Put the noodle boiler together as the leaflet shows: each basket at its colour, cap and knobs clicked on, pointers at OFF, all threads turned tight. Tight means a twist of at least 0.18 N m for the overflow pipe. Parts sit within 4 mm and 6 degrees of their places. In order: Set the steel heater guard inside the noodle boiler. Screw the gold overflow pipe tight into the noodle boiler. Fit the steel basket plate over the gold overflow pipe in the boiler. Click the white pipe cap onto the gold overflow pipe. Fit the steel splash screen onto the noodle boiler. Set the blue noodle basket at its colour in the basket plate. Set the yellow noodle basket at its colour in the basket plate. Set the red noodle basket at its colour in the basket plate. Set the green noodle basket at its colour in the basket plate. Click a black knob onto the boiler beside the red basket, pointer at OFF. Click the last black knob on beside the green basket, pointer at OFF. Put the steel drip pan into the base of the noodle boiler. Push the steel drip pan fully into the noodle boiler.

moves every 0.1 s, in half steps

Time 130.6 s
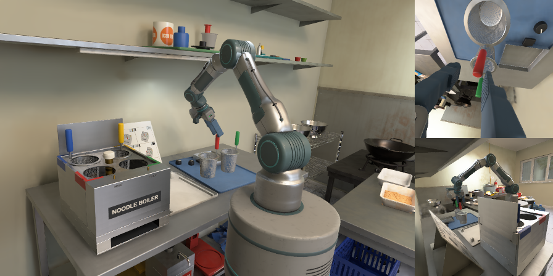C516 R521595605549583526454500589047e529494516

R512536504
R512534502
R510526503
R506516501
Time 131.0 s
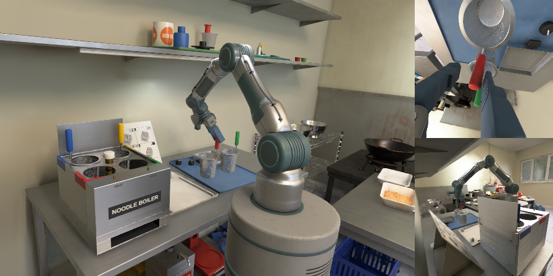C516 R523603606549583526454500589047e529497519

R503506499
hold
hold
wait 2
R503498495501498498500
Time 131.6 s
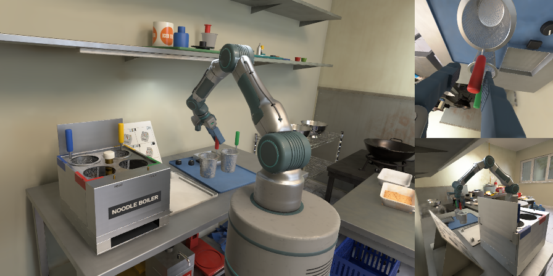C516 R523604606549583526454500589047e529497519

R505496491501498498460
R504496493500498500460
R502496496500500500460
R502498496500500500474
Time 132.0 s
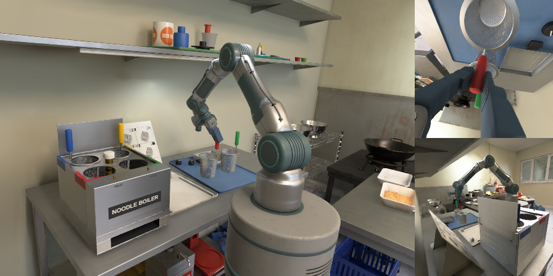C516 R524604605550583526453500588021e529497519

R501496498
R501484498
R501468498
R498444495500498500500
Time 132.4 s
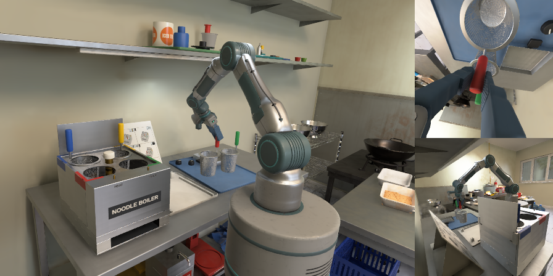C516 R524600605549583527453500588021e530495518

R494426490500496500500
R482412474500486500500
R466410458500474500500
R449410434500458500500
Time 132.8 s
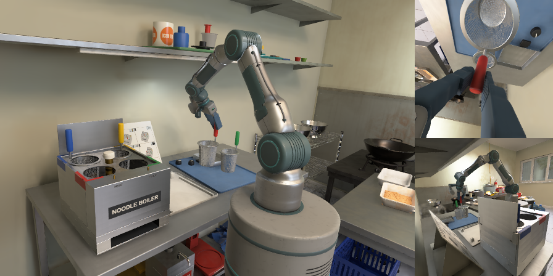C516 R519583599545583533441500581021e533486508

R436412417500448500500
R429422403500438500500
R429432396499432501500
R428442391498426501500
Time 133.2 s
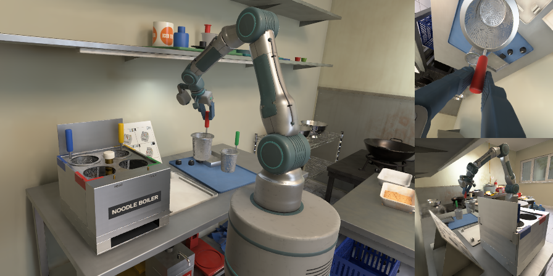C516 R504568579526582551411500546021e540472484

R425448389498420501500
R423454385498414501500
R425456383496410501500
R429458386496408500500
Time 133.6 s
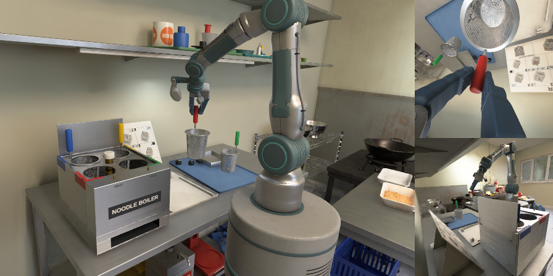C516 R488558556492582556401500485021e555465463

R432460391498410500500
R436464400498418501500
R441466408497424501500
R447470413499426502500
